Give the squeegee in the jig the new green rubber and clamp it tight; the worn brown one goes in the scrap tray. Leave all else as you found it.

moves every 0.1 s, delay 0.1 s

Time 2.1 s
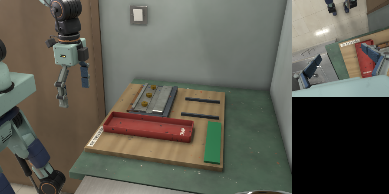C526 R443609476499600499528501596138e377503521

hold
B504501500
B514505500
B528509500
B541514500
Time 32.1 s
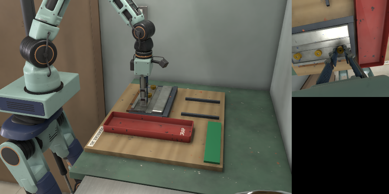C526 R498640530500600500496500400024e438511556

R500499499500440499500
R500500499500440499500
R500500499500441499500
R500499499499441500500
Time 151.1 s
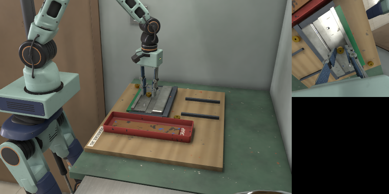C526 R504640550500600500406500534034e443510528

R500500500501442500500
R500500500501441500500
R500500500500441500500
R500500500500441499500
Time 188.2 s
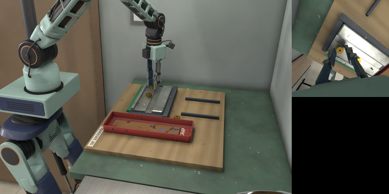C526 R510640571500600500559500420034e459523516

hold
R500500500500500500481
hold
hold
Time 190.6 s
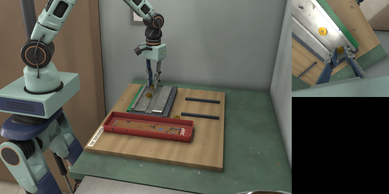C526 R509640571501600500430500572025e449514541

R500501500500558501500
R500501500500559501500
R500501500500559501500
R499501500500558500500
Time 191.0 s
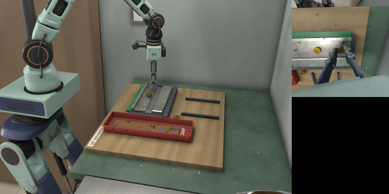C526 R509640571500600500511500599025e447513547

R499501500500559500500
R499501500500558501500
R499501500500559501500
R499501500500559501500
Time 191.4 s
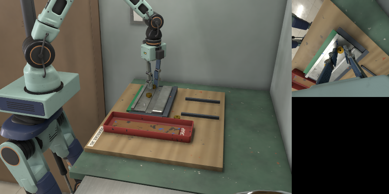C526 R509640571500600500583500555025e444513552

R499501500500559501500
R499501500500558501500
R500501500499558501500
R500501500500558501500
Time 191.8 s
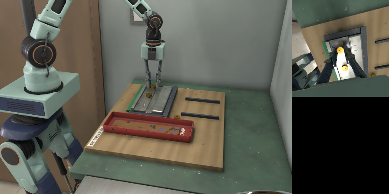C526 R509640571501600501595500470025e442514558

R500501500500559501500
R500501500500554501500
R500501500500534501500
hold
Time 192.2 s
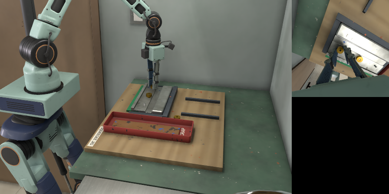C526 R509640571500600500540500408025e440515565

hold
R500501500500500500500
hold
hold
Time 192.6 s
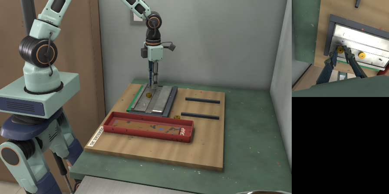C526 R509640571500600500529500404025e440516566

R500501500500499500510
R500501500500499500509
hold
hold
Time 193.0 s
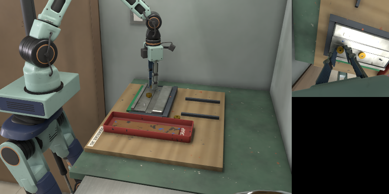C526 R509640571500600500529500404034e440516566

R500500500500496500500
R500500500500476500500
R501500500500453500500
R501499499500442500500
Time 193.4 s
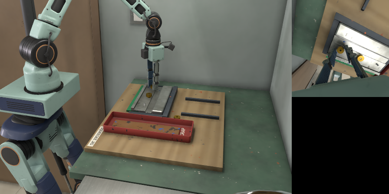C526 R509640571500600500552500415034e440515565

R500500500500442500500
R500500500500441500500
R500500500500442500500
R501499500501442500500
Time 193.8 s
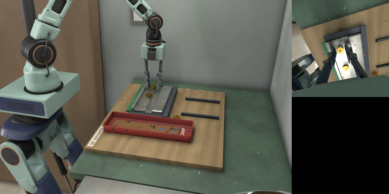C526 R509640571500600499599500487034e443514558

R500500500501442500500
R500500500500442499500
R500500500500442499500
R500500500500441500500
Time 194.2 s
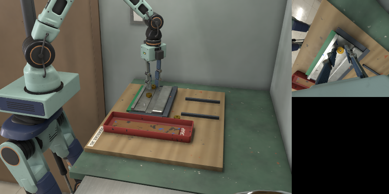C526 R509640571500600500573500568034e445513552

R500500500500442500500
R500500500500441500500
R500500500500442500500
R501500500500442500500
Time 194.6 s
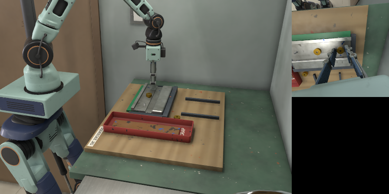C526 R509640571500600500494500600034e447513546

R500500500500442500500
R500500500501441500500
R499500500501441500500
R500500499500441499500
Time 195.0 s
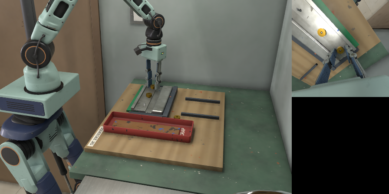C526 R509640571500600500419500559034e449514540

R500500500500442499500
R500500500500442500500
R500500500500442500500
R500500500500442500500
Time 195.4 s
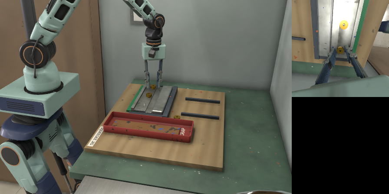C526 R509640571500600500403500474034e452515533

R500500500500442500500
R500500500501441500500
R500500500501442500500
R500500500501442499500
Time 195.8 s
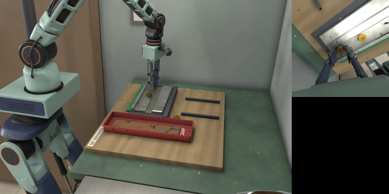C526 R509640571500600500458500409034e455518526

R500500500501441499500
R499500500500442500500
R500500500500446500500
R501500500500465500500
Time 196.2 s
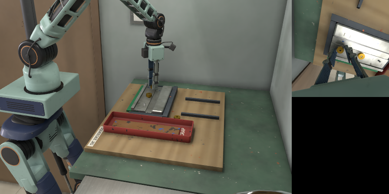C526 R509640571500600500543500410034e459522518

hold
hold
hold
R499501500501500500481
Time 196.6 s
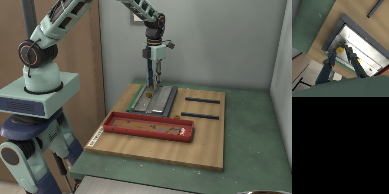C526 R510640571500600500560500420034e460524515

hold
R500500500
hold
hold
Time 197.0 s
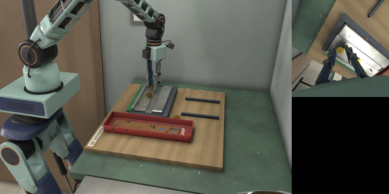C526 R510640571500600501560501420031e460524515

hold
hold
hold
R500500500499513500500
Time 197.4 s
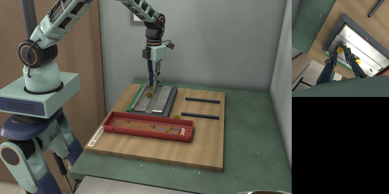C526 R510640571500600501560501420023e460524515

R500500500499537500500
R500501500499554500500
R500501500499558500500
R500501500499559501500
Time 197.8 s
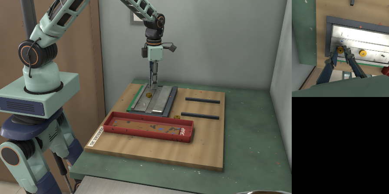C526 R509640571500600500507500400023e458521519

R500501500499559501500
R500501500499559501500
R500501500499559500500
R500501500499558500500
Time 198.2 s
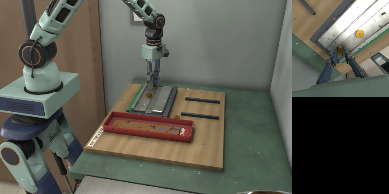C526 R509640571500600501427500432023e454517527

R500501500499558501500
R500501500500559501500
R500501500500558501500
R500501500499558501500
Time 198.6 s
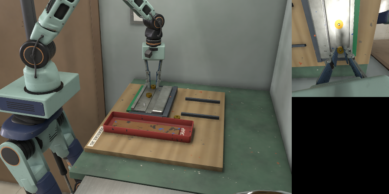C526 R509640571501600501401500514023e451515535

R500501500499558501500
R500501500500558501500
R500501500500558501500
R500501500500558501500
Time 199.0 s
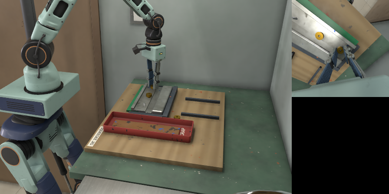C526 R509640571501600500447500585023e449514541

R500501500500559501500
R500501500500559501500
R500501500500558501500
R500501500500559500500
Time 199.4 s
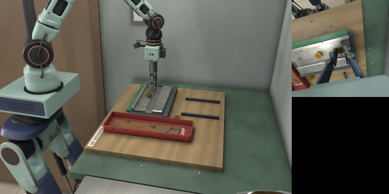C526 R509640571500600500533500595023e447513547

R500501500500558500500
R500501500500558500500
R500501500500558501500
R500501500500558501500
